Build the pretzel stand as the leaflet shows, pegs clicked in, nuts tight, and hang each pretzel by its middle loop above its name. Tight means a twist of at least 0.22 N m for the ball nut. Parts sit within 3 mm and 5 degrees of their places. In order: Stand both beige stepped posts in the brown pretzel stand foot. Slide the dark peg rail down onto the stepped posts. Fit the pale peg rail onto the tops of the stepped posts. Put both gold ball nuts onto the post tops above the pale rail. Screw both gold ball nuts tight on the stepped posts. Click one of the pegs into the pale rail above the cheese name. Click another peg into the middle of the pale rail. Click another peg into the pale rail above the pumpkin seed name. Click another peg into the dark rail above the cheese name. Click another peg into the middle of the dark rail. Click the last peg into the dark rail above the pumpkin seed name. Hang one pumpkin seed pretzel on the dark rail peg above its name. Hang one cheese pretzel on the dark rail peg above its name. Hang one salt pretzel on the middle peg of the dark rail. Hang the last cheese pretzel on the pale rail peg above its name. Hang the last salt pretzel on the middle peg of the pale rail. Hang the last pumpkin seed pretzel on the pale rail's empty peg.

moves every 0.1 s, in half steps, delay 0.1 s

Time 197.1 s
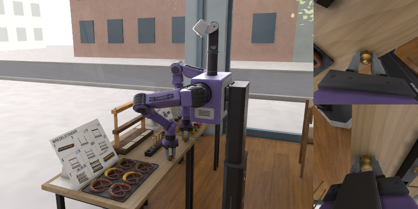C515 R552699747500600500400500506033e535562740 L520699667500600500593500536033e480594613

hold
hold
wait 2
R496470503500496500500 L495468502500492500500
R487438507500492500500 L484438505500480500500
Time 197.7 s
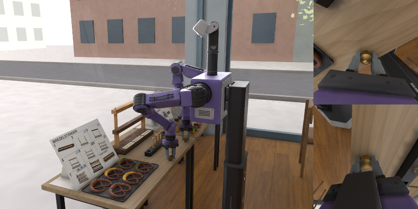C515 R552699747500600500400500506033e535562740 L520699666500600500593500537033e480594613

R464402522500476500500 L461402516500448500500
R441384533500462500500 L436386524499418502500
R423374546500450500500 L415378531499392502500
R411372552500444500500e659406598 L406376536500380500500
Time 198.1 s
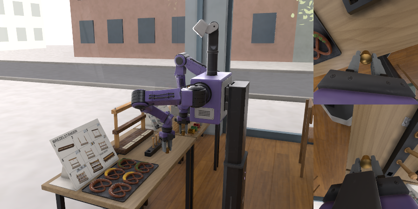C515 R546684750500600500400500492033e544548744 L513684669500600500578500563033e479587607

R407372556502442501500e657440592 L403378536500376500500
R407372556500440500500e638468574 L403382536500376500500
R404374557500440500500e613490561 L402386536500376500500
R403376559500438500500 L402390536500376500500
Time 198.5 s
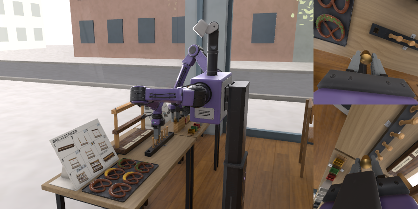C515 R530663759500600500408500460033e569535759 L498665675500600500519500598033e478580599

R401380560500436500500 L402392536500376500500
R398382561500434500500 L403396536500376500500
R395386561500434500500 L403402536500374500500
R395390561500434500500 L403406536500374500500
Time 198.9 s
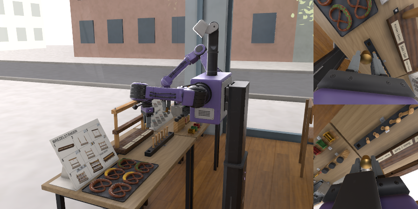C515 R514644769500600500429500430033e580537766 L481647681500600500450500587033e479575598

R405404555500440500500 L403410536500374500500
R418422548502448501500 L403414536500376500500
R440444535502460501500 L403418536500376500500
R455460527502470501500 L403420536499376502500
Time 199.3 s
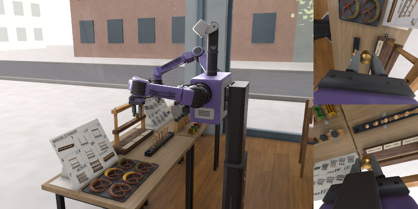C515 R498628778500600500456500410033e576541768 L465632687501600500405501532033e480571604

R450454529500466500500 L404424535499376502500
R436444537500458500500 L407426534501380503500
R430440541500456500500 L420438529501396503500
R437450536500462500500 L436454524502418501500
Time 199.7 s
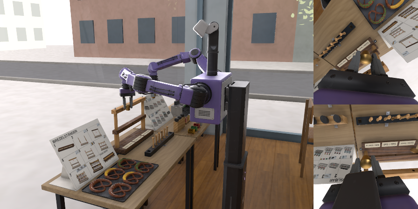C515 R490620784500600500475500403033e570544767 L450620693500600500407500464033e481567614

R460468522502476501500 L462472514502450501500
hold
hold
hold
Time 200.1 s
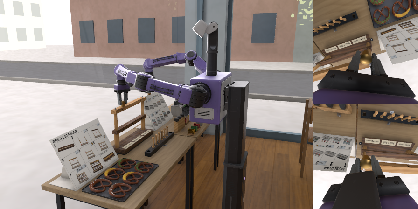C515 R483615787500600500489500401033e563547765 L443616696500600500421500439033e484566622

hold
hold
B504500500
B516500500
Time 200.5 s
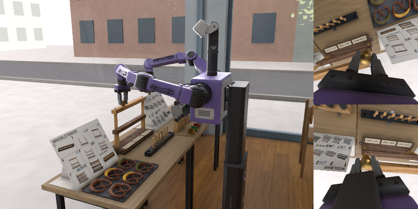C515 R483615787500600500489500401033e563547765 L443615696500600500421500439033e484566622

B530500500
R492504503 L492504503498500499500 B538500501
B535500501
B524500501
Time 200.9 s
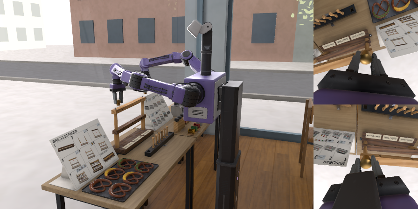C515 R472615792500600500489500401033e554547769 L432615700500600500421500439033e474566626

hold
hold
hold
hold
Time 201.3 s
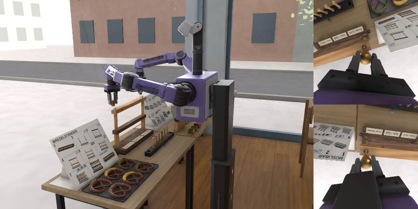C515 R466616795501600500489500401033e549546772 L426616703501600499421500439033e469565627

hold
L488508505
hold
hold
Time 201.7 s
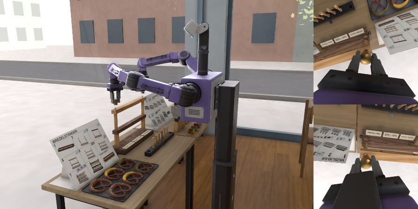C515 R469615793499600500489500401033e549547771 L429615702500600500421500439033e469566628

hold
hold
hold
hold
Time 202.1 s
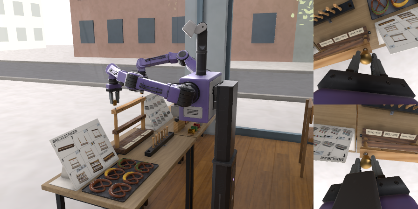C515 R469615793500600500489500401033e548547771 L429615702500600500421500439033e469566629

hold
R497508501 L496508503
R503508499498500499500 L504510502
R508512497 L507512499
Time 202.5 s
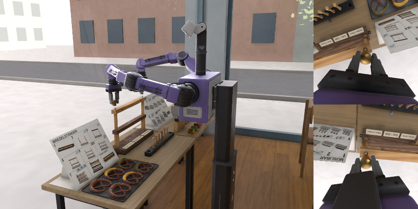C515 R468616794500600500489500401033e548547771 L428616702500600500421500439033e469566629

R505516498 L504516500
R500520500 L500518500
R497522501 L497520501
R500520500 L498520499
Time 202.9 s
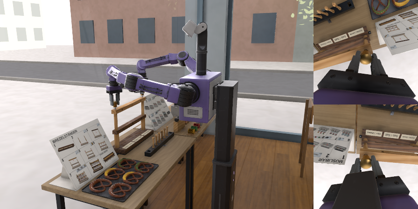C515 R468619794500600499489499401033e548548772 L429619702500600500421500439033e469567628

R501516498 L501518498
R503514499 L501512498
hold
hold
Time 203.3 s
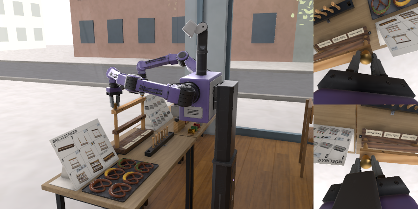C515 R469620793500600500489500401033e548549772 L429621702500600500421500439033e468569628

hold
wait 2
R502506501
R500498500
R500492500
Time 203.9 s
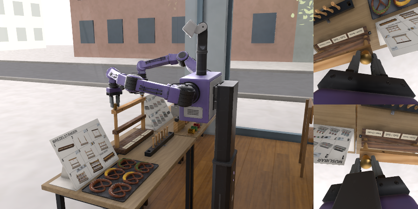C515 R468620794500600500489500401033e548549772 L429621702500600500421500439033e468569628

R500484500
hold
hold
R500494500
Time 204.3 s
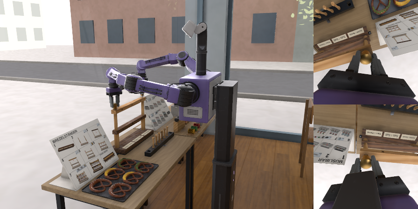C515 R468618794500600499489499401033e548548772 L429621702500600500421500439033e468569628

hold
hold
hold
R498504499
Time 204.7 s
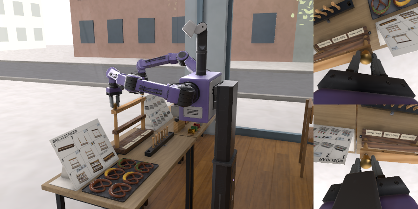C515 R468618794500600499489499401033e548548772 L429621702500600500421500439033e468569628

R497508501
R497514501
R497516501
R499518502
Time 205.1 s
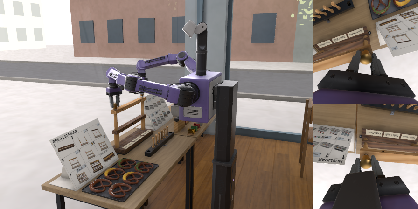C515 R468619794500600499489499401033e547549772 L429621702500600500421500439033e468569628

R500516500
hold
R500516500
hold
